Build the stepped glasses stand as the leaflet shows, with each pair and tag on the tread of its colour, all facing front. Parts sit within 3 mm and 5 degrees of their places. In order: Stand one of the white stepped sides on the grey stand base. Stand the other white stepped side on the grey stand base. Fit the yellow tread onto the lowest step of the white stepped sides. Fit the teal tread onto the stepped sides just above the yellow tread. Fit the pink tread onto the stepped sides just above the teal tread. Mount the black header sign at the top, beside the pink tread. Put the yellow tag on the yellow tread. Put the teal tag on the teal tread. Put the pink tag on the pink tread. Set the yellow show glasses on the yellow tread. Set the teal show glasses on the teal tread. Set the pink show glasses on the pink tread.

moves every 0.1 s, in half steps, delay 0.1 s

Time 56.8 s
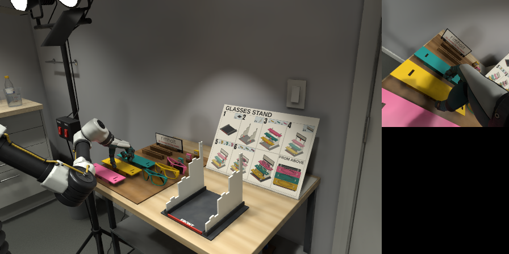C519 R416635541503600504567495574062t515508625i523585625m506584625r490540566l478539560e404607441

Rt500503500i500495500m500495500
Rt500503500i500495500m500495500
Rt500499500i500495500m500501500
Ri500499500m500501500
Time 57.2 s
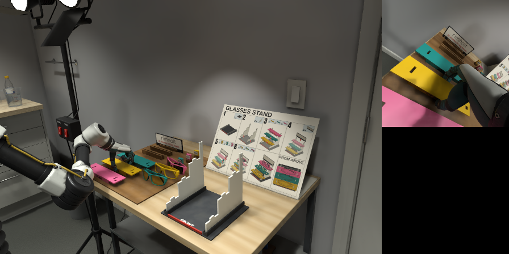C519 R416637541503600504567495574056t515509625i523580626m506580625r490540566l478539560e403607441

Rt500505500i500499500m500497500r500500499
Rt500512499i500497499m500494499r500500497l501500497
Rt501516498i500494499m500492498
Rr500500497
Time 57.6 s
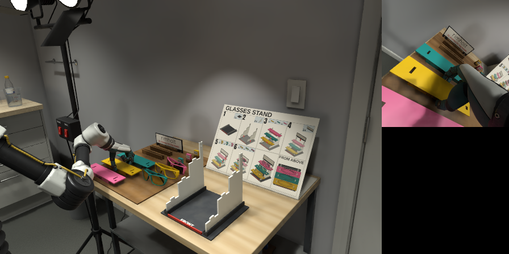C519 R416637541503600504567495574054t515511625i524580625m506580625r490540564l479539558e403607441

Rt501515498i499492499m500491498r500500497l501501498
Rr500500497l501501498
Rr500500497l500500498
Rr500500497l500500498
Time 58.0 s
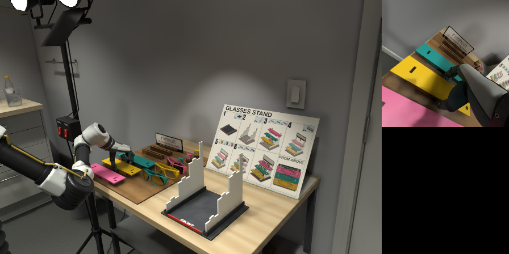C519 R416637541503600504567495574053t515511624i523579625m507579625r490540561l479540555e403607441

R498486501
R498470501r500501498l500501498
R501454502499496498500
R504450505497488497500
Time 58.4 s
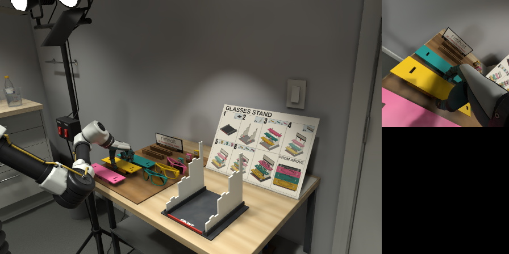C519 R416632541504600504566495575053t515511624i523579625m507579625r490541558l479541552e405605442

R511446511492478496500r499501499l500501499
R515436516490470497500
R515430516490468495500
R513432512492468495500r500501499
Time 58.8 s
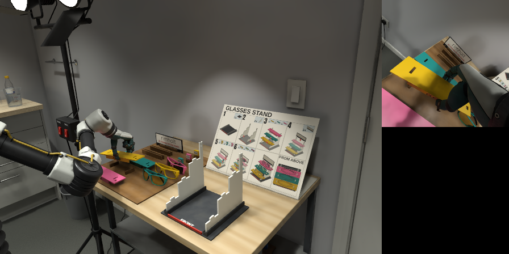C519 R419621544506600498552498586053t515511624i523579625m507579625r490541557l478542552e413595445

R510440509492472496500
R507452506494478496500
R503468503497486497500
hold
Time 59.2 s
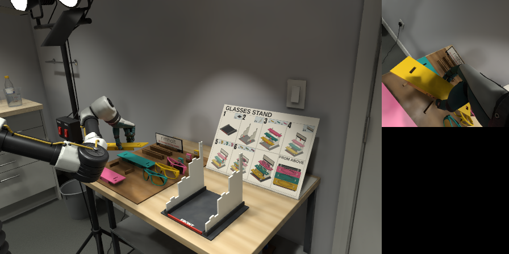C519 R421612545509599495537501593053t516511624i523579625m507579625r490542556l478542551e417587448

R500492500
hold
hold
hold
B500501494
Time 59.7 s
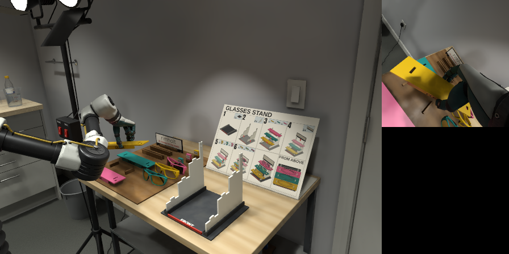C519 R422612545509599495537501593053t516511624i523579625m507579625r490542556l478542551e417587448

B501502483
B502503470
B503504458
B503505448
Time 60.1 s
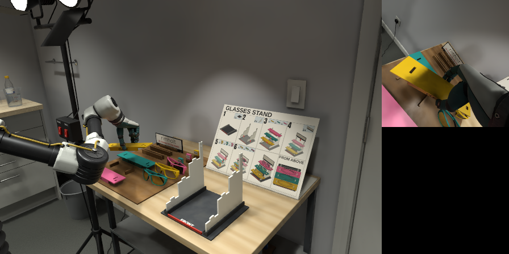C519 R431612535509599494545501589053t516511624i523579625m507579625r490542556l478542551e419587438

B503506440
B504506433
B505507427
B505507426
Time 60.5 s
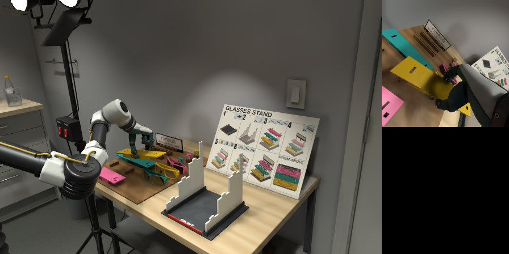C519 R450612509507599493562501579053t516511624i523579625m507579625r490542556l478542551e419587416

B505507424
B505507425
B504507430
B503507434
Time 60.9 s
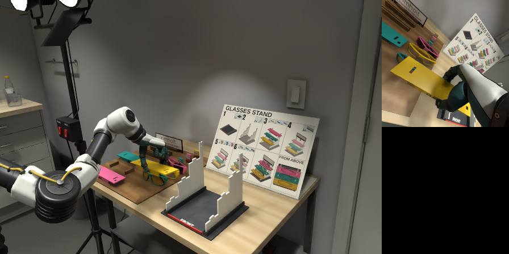C519 R465612475505599491578501563053t516511624i523579625m507579625r490542556l478542551e413587392

B503506443
B503505451
B503503462
B502502474
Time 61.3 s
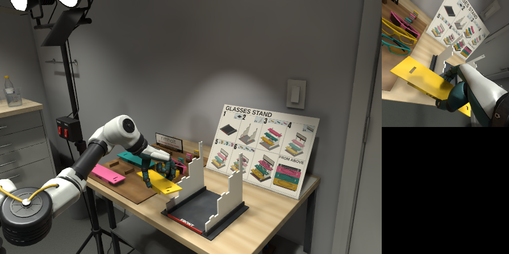C519 R470611451504599491586501550053t516511624i523579625m507579625r490542556l478542551e406587377

B501501487
hold
hold
hold
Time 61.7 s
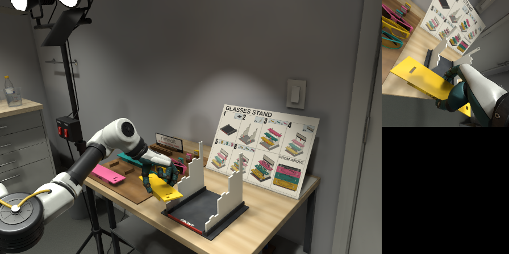C519 R471612447504599491588501548053t516511624i523579625m507579625r490542556l478542551e405587374

hold
R508502498499496502500
R523508497500490504500
R538516494501484505500
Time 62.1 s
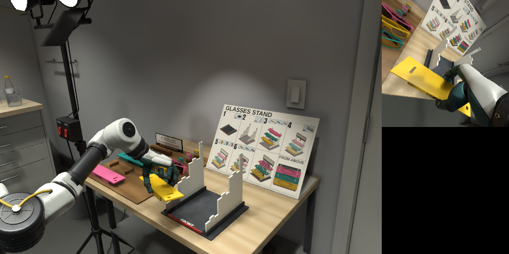C519 R473613447503599490586503551053t516511624i523579625m507579625r490542556l478542551e406587375

R551522492505478507500
R564528489508474507500
R571532488513470505500
R567534488515472502500
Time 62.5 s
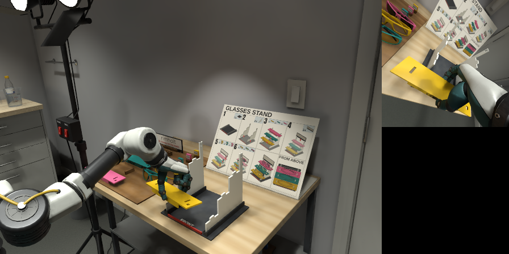C519 R485619445498600496575504565053t516511624i523579625m507579625r490542556l478542551e407587380

R557532489515478497500
R540530491512486495500
R525524493510492494500
R509514496
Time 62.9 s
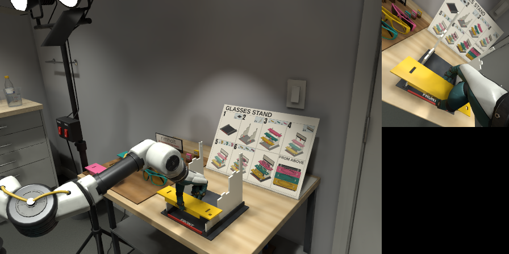C519 R495626443500600504567497574053t516511624i523579625m507579625r490542556l478542551e408587385

hold
R497496498
hold
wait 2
R497494498500498500500
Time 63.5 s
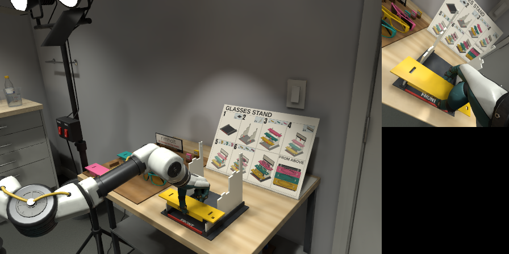C519 R495627443501600505567496574053t516511624i523579625m507579625r490542556l478542551e408587385

hold
R495492497
hold
R497494498
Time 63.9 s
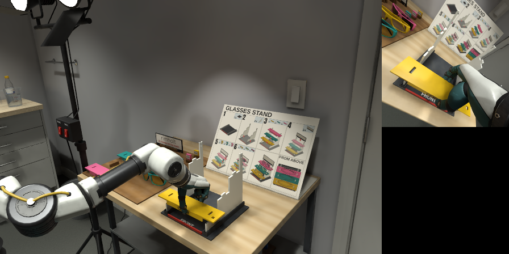C519 R495627443501600505566496575053t516511624i523579625m507579625r490542556l478542551e408587385

hold
hold
R501502503
R503508506
R503512506
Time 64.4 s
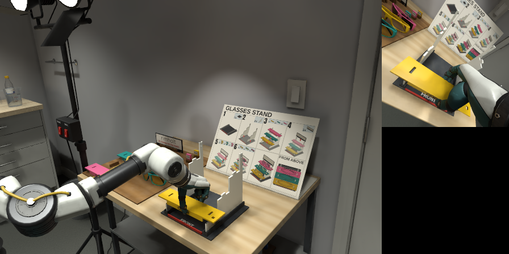C519 R496628443501600505566496575053t516511624i523579625m507579625r490542556l478542551e409588387

R499512502t500515499i500493500r500501499
hold
R497498498
hold
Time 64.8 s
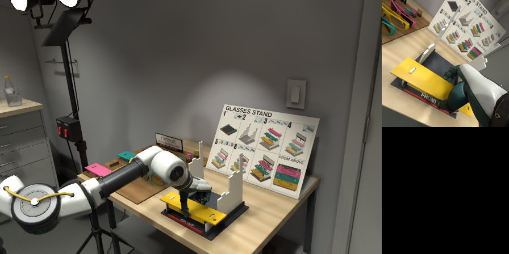C519 R496630444500600505566496575053t515511624i524579626m507579625r490543556l478542551e408589388

hold
R496500500
R496504500
R497504498
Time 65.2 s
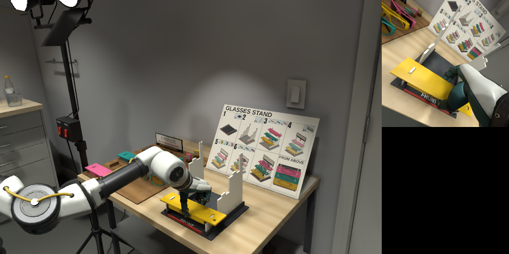C519 R496631444501600505566496575053t515511624i524579626m507579625r490543556l478542551e408589389

Rt500512499i500495499m499494499
Rt500504500i500498500m500498500
R496498500t500499500i500501500m500501500
Rt500497500i500503500m500503500
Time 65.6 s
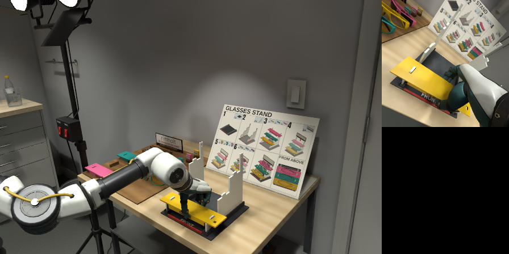C519 R496631444501600505566496575055t515509624i524580626m506580625r490543556l478542551e408589389

Rt500495500i500505500m500505500
Ri500506500m500506500r500498504l501498502
Rt500499500r500499503l501497503
Rt500502500m500502500r500498506l500498506
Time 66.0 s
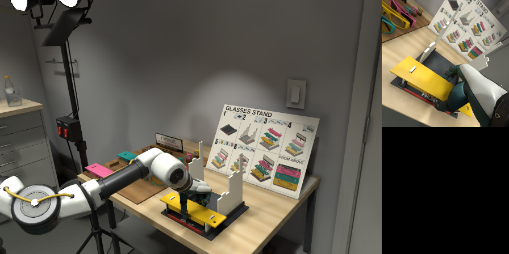C519 R496632444501600505566496575066t515505624i524586626m506586625r490541558l479540553e408589389

R497492498r500499504
R497476498l500500503
R496456500t500497500i500503500m500503500r500500502l501500502
R491434504r500500502
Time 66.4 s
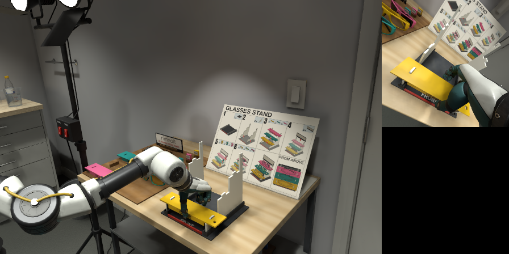C519 R496628444501600505566496575066t515507624i524587626m506587625r490540563l478539558e409588388

R485420510498502499500r500500502l500500502
R471410522495506497500r500500502l500500501
R456408532490508494500r500500502
R448418535490512494500
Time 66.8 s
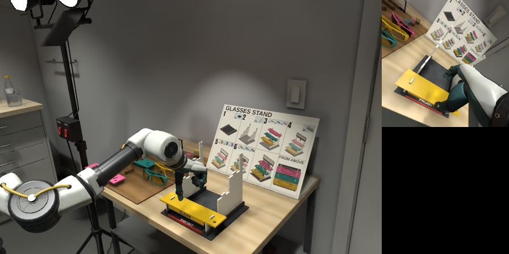C519 R492612448503600501569497573070t515504624i524589626m506589625r490540565l478539560e410585385

R452430532491514492500
R461448524495512493500
R470464515497508494500
R484480504
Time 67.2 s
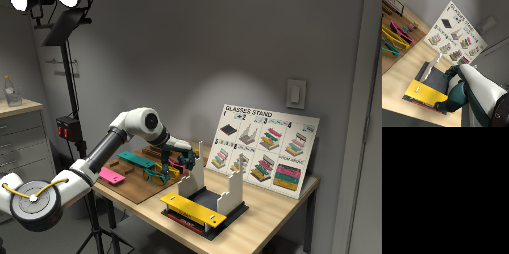C519 R484601453508600496574496567070t515504624i524589626m506589625r490540566l479539560e409586387

R493490500500502500500
hold
hold
hold
B501503504
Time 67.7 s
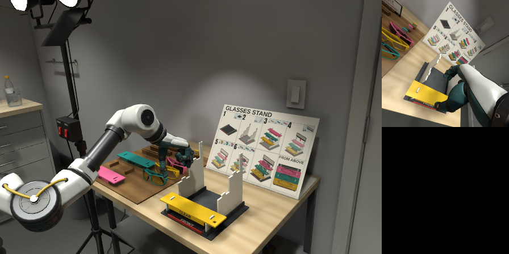C519 R484600453508600496575496566070t515504624i524589626m506589625r490540566l479539560e409586388

B504512516
B508524533
B511535549
B513543559
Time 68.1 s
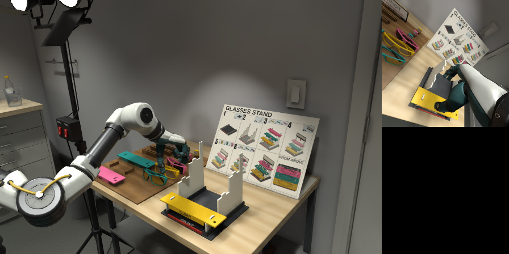C519 R477600470508600498570496571070t515504624i524589626m506589625r490540566l479539560e406586405

B514549565
B514547564
B513543560
B510535549
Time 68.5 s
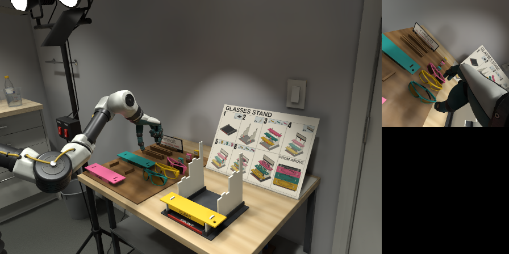C519 R447600522509600498555496583070t515504624i524589626m506589625r490540566l479539560e392586442

B507524534
R503498492 B504511517
hold
hold
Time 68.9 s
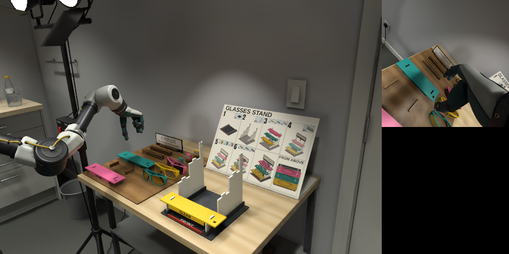C519 R432600541509600499548496588070t515504624i524589626m506589625r490540566l479539560e386586453

hold
hold
hold
hold
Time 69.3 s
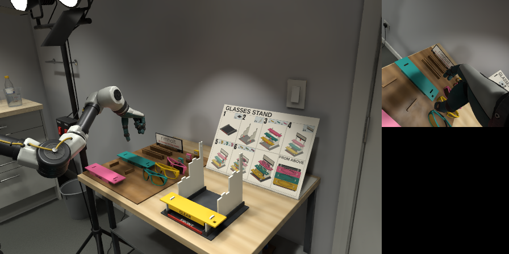C519 R433600541509600499548496588070t515504624i524589626m506589625r490540566l479539560e386586454

hold
hold
hold
hold
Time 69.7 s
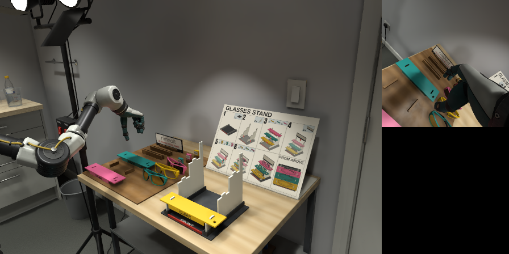C519 R433600541509600499548496588070t515504624i524589626m506589625r490540566l479539560e386586454

R498508507501506502500
R501522517504510502500
R501542533507518505500
R499556543508522506500
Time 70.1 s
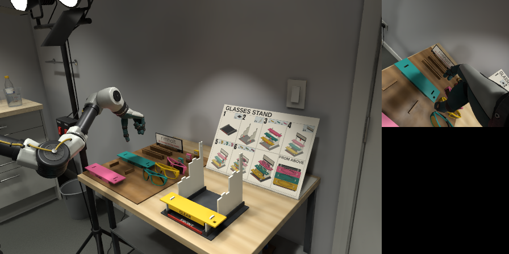C519 R434604543508600501552495585070t515504624i524589626m506589625r490540566l479539560e382590459

R490570550505524506500
R482570550504520505500
R479560541503516503500
R484546524503510500500
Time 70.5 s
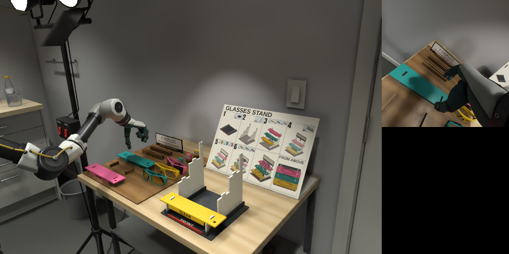C519 R432618553503600503564495576070t515504624i524589626m506589625r490540566l479539560e373599470

R491524511
hold
R497496500500500500500
hold
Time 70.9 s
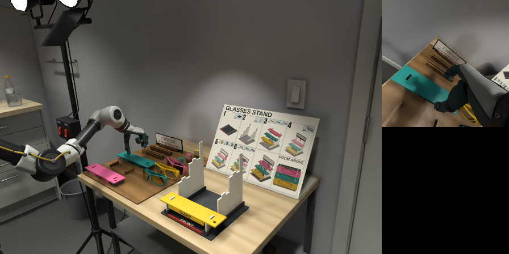C519 R430623556503600504567495574070t515504624i524589626m506589625r490540566l479539560e370600472

hold
R497512500
R497528500t500501500m500499500
R499542498m500499500
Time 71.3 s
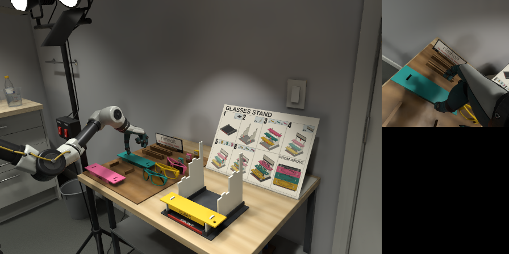C519 R430625556503600504567495574070t515504624i524589626m506589625r490540566l479539560e370601472

R500546500t500505500i500495500m500495500
R498544501m500495500
R497536500t499505500i500496500m500495500
R499520498t499504500i500495500m500495500
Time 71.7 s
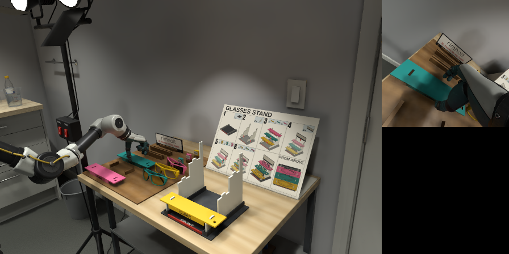C519 R430635557503600504567495574061t516508624i524585626m506584625r490540566l479539560e367603472

Rt500504500i500495500m500495500
Rt500504500i500495500m500495500
Rt500499500i500499500m500501500
Rt500505500i500498500m500498500r500500499
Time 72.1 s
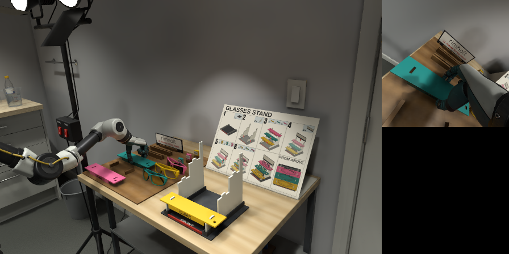C519 R431637556503600504567495574057t515509624i524581626m506581626r490540566l479539560e367604472

Rt501512499i499496499m500495499r500500497l501501498
Rt501516498i499494499m500493498
Ri499493499m500493498r500500497l501500497
Rt501515498i500491499m500491498r500500497l500500498
Rr500500497l500500498
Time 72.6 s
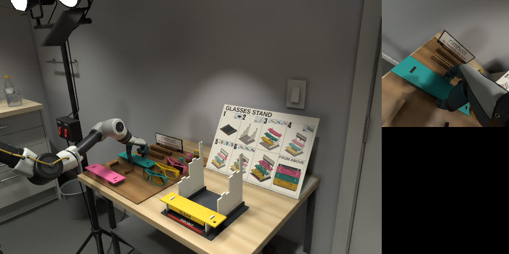C519 R431637556503600504567495574053t515512624i524580625m507580625r490540563l479539557e367604472

Rr500500497l500500498
hold
Ri499493500m499492499r500501497l500501498
R499482498
